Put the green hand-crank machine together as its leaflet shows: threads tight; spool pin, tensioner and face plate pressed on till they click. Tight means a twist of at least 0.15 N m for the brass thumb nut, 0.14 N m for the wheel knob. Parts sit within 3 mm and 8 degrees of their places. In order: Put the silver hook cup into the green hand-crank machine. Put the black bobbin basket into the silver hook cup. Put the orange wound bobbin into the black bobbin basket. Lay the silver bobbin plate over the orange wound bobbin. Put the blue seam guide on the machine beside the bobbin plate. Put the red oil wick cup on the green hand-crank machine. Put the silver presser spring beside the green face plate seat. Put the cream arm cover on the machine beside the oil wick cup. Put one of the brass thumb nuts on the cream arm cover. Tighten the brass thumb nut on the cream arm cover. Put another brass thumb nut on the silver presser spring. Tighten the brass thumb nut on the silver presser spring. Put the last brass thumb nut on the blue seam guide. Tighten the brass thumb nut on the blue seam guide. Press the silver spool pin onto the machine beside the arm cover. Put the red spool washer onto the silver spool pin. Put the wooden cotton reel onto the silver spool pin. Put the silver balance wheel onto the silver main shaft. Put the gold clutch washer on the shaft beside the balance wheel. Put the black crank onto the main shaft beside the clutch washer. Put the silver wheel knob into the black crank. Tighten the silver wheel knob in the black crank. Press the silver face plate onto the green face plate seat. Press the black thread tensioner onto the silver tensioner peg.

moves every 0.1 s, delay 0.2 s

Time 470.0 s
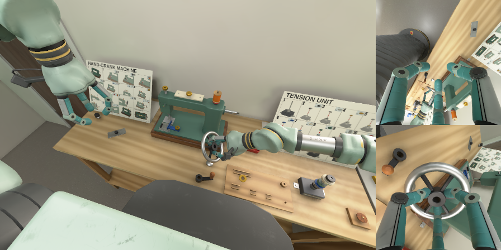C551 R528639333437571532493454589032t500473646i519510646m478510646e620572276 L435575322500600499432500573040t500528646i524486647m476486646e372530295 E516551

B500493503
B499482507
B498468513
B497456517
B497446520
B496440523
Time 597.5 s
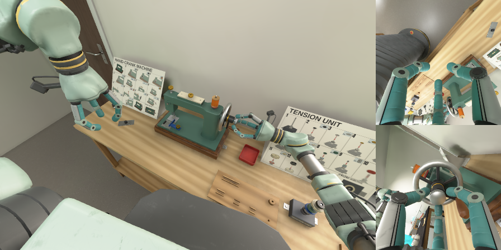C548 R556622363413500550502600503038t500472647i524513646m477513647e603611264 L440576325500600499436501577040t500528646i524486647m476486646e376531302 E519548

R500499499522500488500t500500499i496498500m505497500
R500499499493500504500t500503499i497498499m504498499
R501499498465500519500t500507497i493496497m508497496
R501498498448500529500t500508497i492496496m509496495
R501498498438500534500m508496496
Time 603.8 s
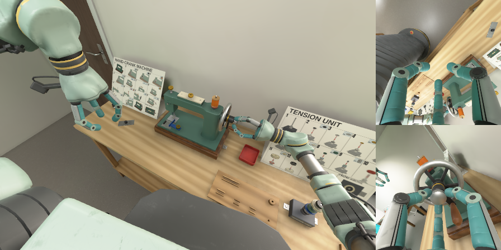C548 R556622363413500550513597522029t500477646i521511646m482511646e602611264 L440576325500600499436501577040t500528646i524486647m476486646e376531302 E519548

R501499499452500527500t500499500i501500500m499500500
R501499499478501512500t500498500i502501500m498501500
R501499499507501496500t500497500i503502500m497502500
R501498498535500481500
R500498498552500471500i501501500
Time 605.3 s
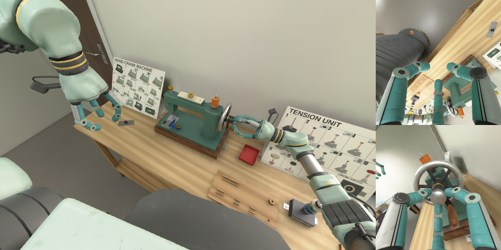C548 R556622363413500550521591535030t500476647i521511647m482511646e601612264 L440576325500600499436501577040t500528646i524486647m476486646e375531302 E519548

R501499499440500533500t500502499i498499499m502499499
R501499499451500527500t500499500i501500500m499500500
R501499499478500512500t500498500i502501500m498501500
R501499498507501496500t500497500i503502500m497501500
R500498498535500481500t500497500
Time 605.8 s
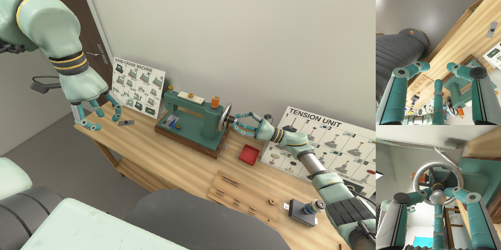C548 R556622364413500549477589460031t500476646i521510646m481512647e603609265 L440576325500600499436501577040t500528646i524486647m476486646e376531302 E519548

R500498498553500471500t500498500
R500498498562500466500i501501500m498501500
R500499498565500464500t500504500i496500500m504498500
R500498498560500467500t500505500
R500498499549500473500t500505500i496499500
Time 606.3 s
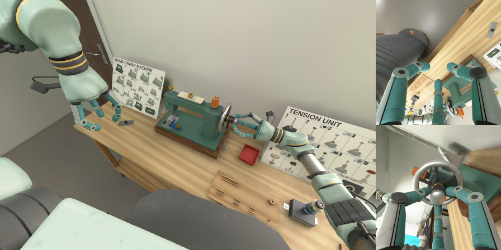C548 R556622363413500550497600495037t500472647i524512646m478513647e602611264 L440576325500600499436501577040t500528646i524486647m476486646e376531302 E519548

R500498499522500488500t500501500i501500500m505497500
R500499498493500504500t500502499i498498499m504498498
R501499498465500520500t500506497i493495497m508496496
R501498499448500529500t500507497i491495496m509496495
R501498499438500534500i491497497m507495496
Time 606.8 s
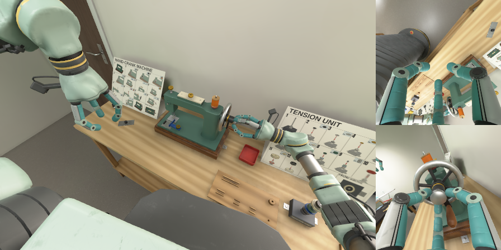C548 R556622363413500550526586544031t500476647i521512646m482510647e601612264 L440576325500600499436501577040t500528646i524486647m476486646e376531302 E519548

R501498499435500536500
R501499498440500533500t500507498i491497497m509494496
R501499498449500528500t500508497i491495496m511494495
R502499498466500519500t500509497i490494496m512493495
Rt500508497i491495496m510494495
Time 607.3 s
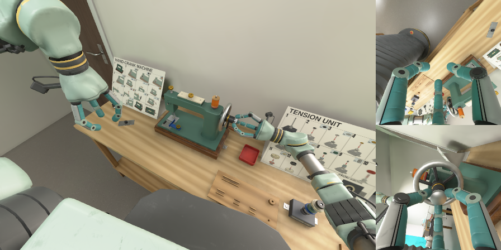C548 R556622364413500550484595472028t500477646i520512646m482510646e603610265 L440576325500600499436501577040t500528646i524486647m476486646e376531302 E519548

Rt500509497i490495496m511493495
Rt500509496
Rm512493494
hold
Rt500507498i492496497m509495496
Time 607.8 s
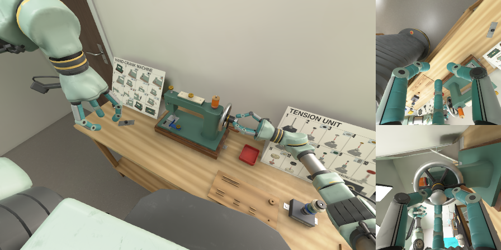C548 R556622363413500550469578446028t500477646i520511646m482510646e604609265 L440576325500600499436501577040t500528646i524486647m476486646e376531302 E519548

Rt500502499i497499499m503498499
R501499499503500498500t500499500i501500500m499500500
R501499499513500493500t500498500i502501500m498501500
R501499499526500485500t500497500i503502500m498502500
R500499498542500477500
R500498498555500470500t500499500i501501500m499501500
R499498498562500466500m499501499
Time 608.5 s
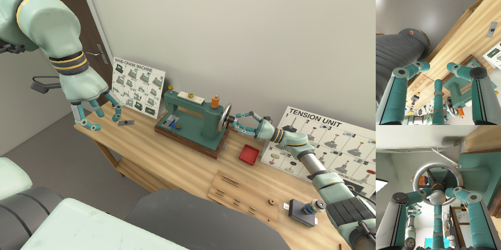C548 R556622364413500550477588459035t500474647i522513646m479512647e603609265 L440576325500600499436501577040t500528646i524486647m476486646e376531302 E519548

R500498498565500465500t500504500i497499501m505498500
R500498498559500467500t500505500i497498501m505498500
R500498498548500473500t500505500i496498500
R500498498521500488500t500499500i495497500m501499500
R500499499493500504500t500503499i496497498m505498498
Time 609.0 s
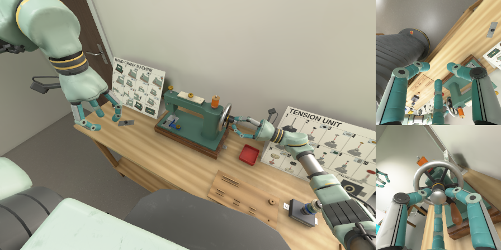C548 R556622363413500550520592535031t500476647i521512647m481511647e601612264 L440576325500600499436501577040t500528646i524486647m476486646e376531302 E519548

R500499499466500520500t500507497i492495496m510495496
R500498498448500529500t500508497i491495495m510495495
R501498498438500534500i491496496
R501498498436500536500t500505498i493497497m507496497
R501499499441500533500t500502499i498499499m502499499
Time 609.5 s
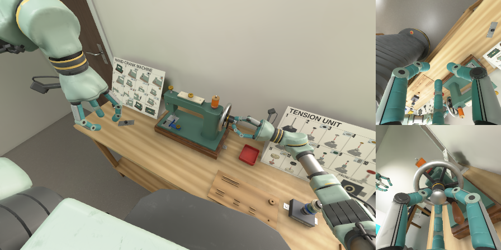C548 R556622363413500550508599513028t500477646i520511647m482510647e601611264 L440576325500600499436501577040t500528646i524486647m476486646e376531302 E519548

R501499499452500527500t500499500i501500500m499500500
R501499499478500512500t500498500i502501500m498501500
R501499499507500496500t500497500i503502500m497501500
R501499498534500481500t500496500i503503500m497501500
R500498498552500471500t500498500
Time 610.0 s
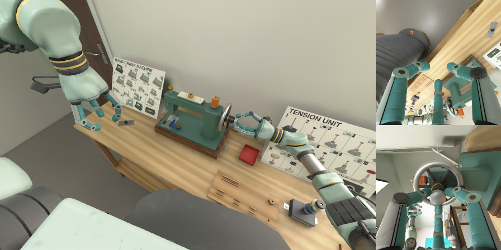C548 R556622364413500550474585454033t500474647i522511647m480512647e603610265 L440576325500600499436501577040t500528646i524486647m476486646e376531302 E519548

R500498498562500466500m497502500
R500498498565500464500t500505500i496498500m505498500
R500498498560500467500m505497500
R500499498549500473500t500505500i495498500
R500499498522500488500t500500499i495497500m501499500
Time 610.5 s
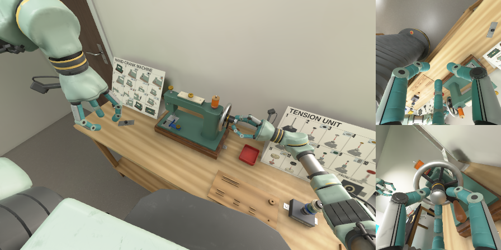C548 R556622363413500550512597520034t500474647i522513647m479512647e602611264 L440576325500600499436501577040t500528646i524486647m476486646e376531302 E519548

R500498499493500504500t500503499i496497498m506498498
R500498498465500520500t500507498i492494496m510495496
R500498498448500529500t500508497m510495495
R501498498438500535500i492495496m508495496
R501498499436500536500t500505498i494496497m506496497
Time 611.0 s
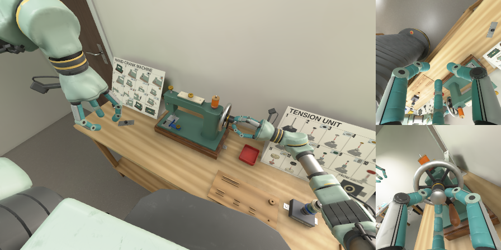C548 R556622363413500550517594529029t500477647i520511647m482511647e601612264 L440576325500600499436501577040t500528646i524486647m476486646e376531302 E519548

R501499499440500533500t500501499i498499499m502499499
R501499499452500527500t500499500i501501500m499500500
R501499499478500512500t500498500i502501500m498501500
R501499499507500496500t500497500i503502500m497501500
R501498498534500481500t500496500i503502500m497502500
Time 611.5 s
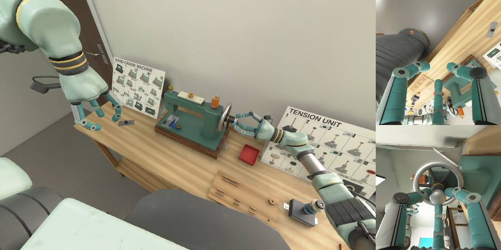C548 R556622364413500550474586456032t500475646i521512647m481512647e603610265 L440576325500600499436501577040t500528646i524486647m476486646e376531302 E519548

R500498498552500471500t500498500
R500498498562500466500m496502500
R500498498565500464500t500504500i496498500m504497500
R500498498560500467500t500505500
R500499498549500473500t500505500i496498500
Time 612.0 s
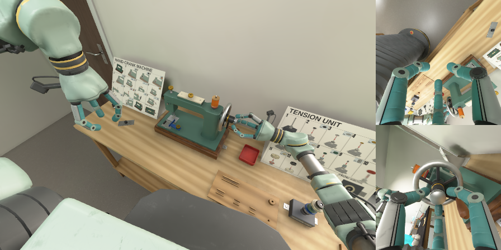C548 R556622363413500550502600503039t500472646i524514647m477514647e602611264 L440576325500600499436501577040t500528646i524486647m476486646e376531302 E519548

R500499498522500488500t500505500i496498500m506497499
R500499498493500504500t500502499i497497499m505498498
R501498499466500519500t500505498i492494496m509496496
R501498499448500529500t500509496i487492494m512493494
R501498499438500535500t500508497i489494495m510494495
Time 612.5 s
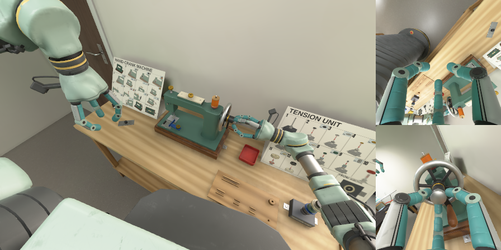C548 R556623363413500550524588540030t500476647i521512647m482511647e601612264 L440576325500600499436501577040t500528646i524486647m476486646e376531302 E519548

R501498499435500536500t500506498i492496497m507495497
R501498499440500533500t500502499i497500499m502497499
R501498498451500527500t500499500i500503500m498498500
R501499498478500512500t500498500i502504500m496498500
R501498498507500496500t500497500i503504500m495499500
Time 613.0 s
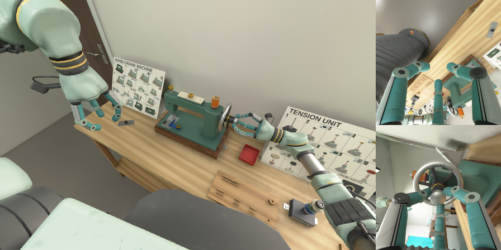C548 R556622364413500550480592465030t500476647i521508646m484515647e603610265 L440576325500600499436501577040t500528646i524486647m476486646e376531302 E519548

R500498498535500481500t500496500m496500500
R500499498552500471500t500498500
R500499498562500466500m497501500
R500499499565500464500t500505500i496499500m504496500
R500498499560500467500i496498500
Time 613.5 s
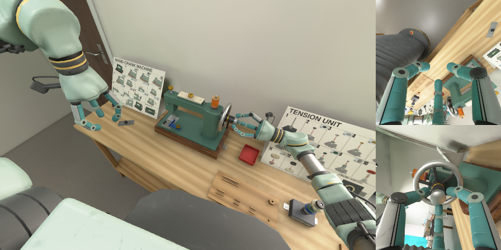C548 R556622363413500550492599486039t500472647i524513646m478514647e603610264 L440576325500600499436501577040t500528646i524486647m476486646e376531302 E519548

R500499499549500473500t500505500i496498500m505496499
R500499498521500488500t500505500i496498500m506497499
R501498498493500504500t500501500i499500500m502499499
R501499498465500519500t500505498i495496498m507498497
R501499498448500529500t500508496i491493495m511495495
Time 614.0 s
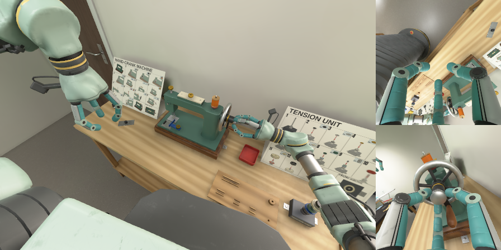C548 R556622364413500550527585546030t500476647i520512647m481510647e601612264 L440576325500600499436501577040t500528646i524486647m476486646e376531302 E519548

R501498499438500535500t500511495i487493493m513492493
R501499499436500536500t500510496i486496494m511490494
R502499499440501533500i484499495m508488495
R502499499449501528500i484501495m507487495
R501499498465500519500i484503495m506483494
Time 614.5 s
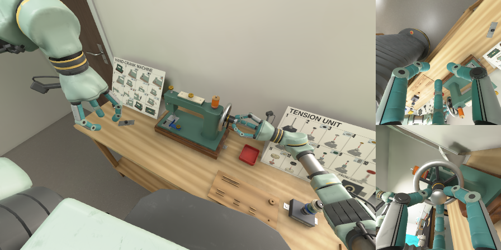C548 R556622364413500549488597480028t500477647i522507646m485514646e602611265 L440576325500600499436501577040t500528646i524486647m476486646e376531302 E519548

R501498498481500511500
Rm506481494
Ri487503496
hold
hold
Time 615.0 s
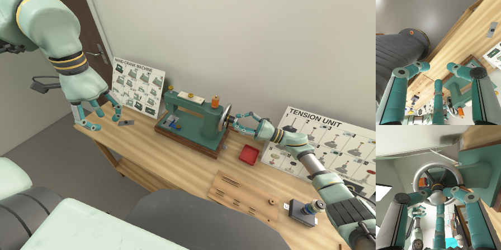C548 R556622364413500550469579447028t500476647i520508646m485515647e603610264 L440576325500600499436501577040t500528646i524486647m476486646e376531302 E519548

Rt500508496i492499497m508490495
Rt500503499i497501499m502495499
Rt500499500i501500500m499500500
Rt500498500i501501500m498501500
Rt500497500i502502500m497501500
Rt500496500i503503500m496501500
Rt500496500i504505500m492501500
Rt500498500m493500500
Ri502503501m495499500
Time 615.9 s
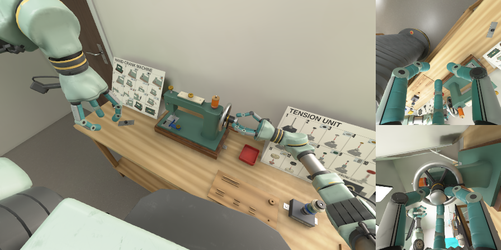C548 R556622363413500550469578446037t500471647i523510646m481516647e603610264 L440576325500600499436501577040t500528646i524486647m476486646e376531302 E519548

Ri501502501
hold
R502498497
R506498495
R513498491m500499500
R520498487
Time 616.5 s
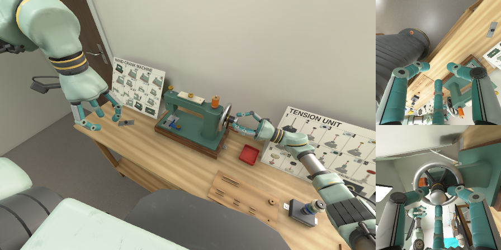C548 R556622363413500550469578446044t500470647i526514647m474516647e603610264 L440576325500600499436501577040t500528646i524486647m476486646e376531302 E519548

R522498486
R521498487
R514499491
R508499494
hold
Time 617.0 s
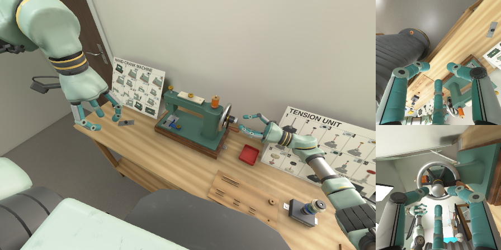C548 R563622359413500550469578446044t500470647i526514647m474515647e607609261 L440576325500600499436501577040t500528646i524486647m476486646e375531302 E519548

hold
hold
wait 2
R502495493499500498500
R505492487499500494500
R511485475498500488500
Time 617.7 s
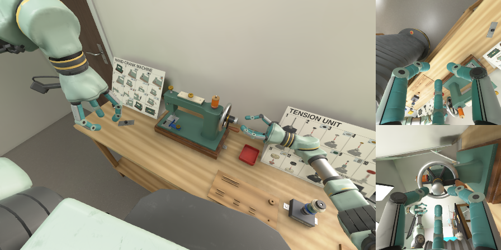C548 R564622359413500550469578446044t500470647i526514647m474515647e608609260 L440576325500600499436501577040t500528646i524486647m476486646e375531302 E519548

R516480464497499483500e543473467
R520474455496499478500
R522472450495498476500
R522471448495498475500
R522471447495497475500
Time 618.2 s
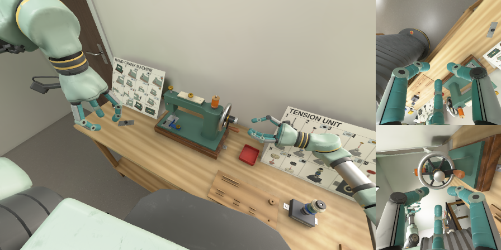C548 R569617348415519549485581443044t500470647i526514647m474515647e620602250 L440576325500600499436501577040t500528646i524486647m476486646e375531302 E519548

R522470447494496474500
R522470447494496474500
R522471448494495474500
R522471448494495475500
R522471448493494475500
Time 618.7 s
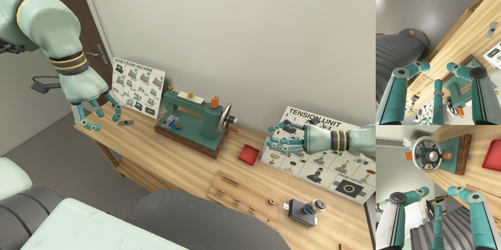C548 R577607328425550543514576436044t500470647i526514647m474515647e636581234 L440576325500600499436501577040t500528646i524486647m476486646e375531302 E519548

R522471448493494475500
R522471448492494475500
R521472448492493475500
R521472449492493475500
R521472449491492476500
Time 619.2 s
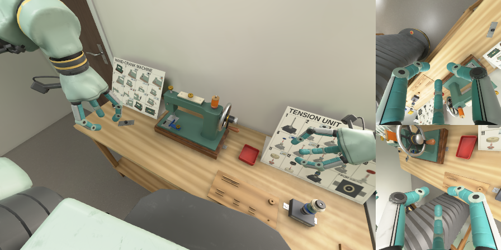C548 R586597307444576532542560432043t500470647i526514647m474515647e641564223 L440576325500600499436500577040t500528646i524486647m476486646e375531302 E519548

R521472449491492476500
R521471449490492476500
R521471449490492476500
R520472449489492477500
R519473450489492478500
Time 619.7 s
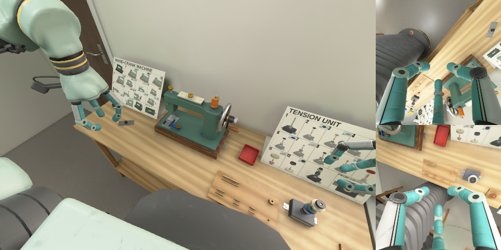C548 R595587287469593518565534432043t500470647i526514647m474515647e642553216 L440576325500600499436500577040t500528646i524486647m476486646e375531302 E519548

R518474453489492479500
R514479461490493483500
R510484471493495488500
R506490483495497493500
R503495491
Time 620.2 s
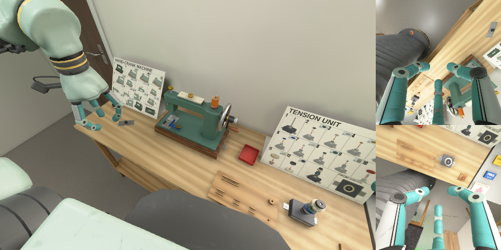C548 R603578269495600503576506436043t500470647i526514647m474515647e642545213 L440576325500600499436500577040t500528646i524486647m476486646e376531302 E519548

hold
hold
hold
hold
hold
R499499499
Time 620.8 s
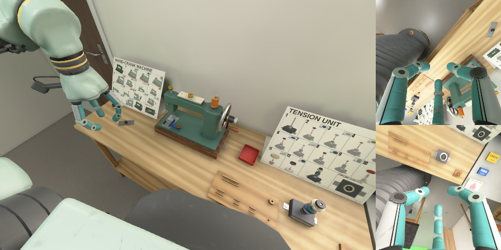C548 R604576266500600500578500437043t500470647i526514647m474515647e642543213 L440576325500600499436500577040t500528646i524486647m476486646e375531302 E519548

R498499499
hold
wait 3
R500499499 B500502499
B500508496
B500517491
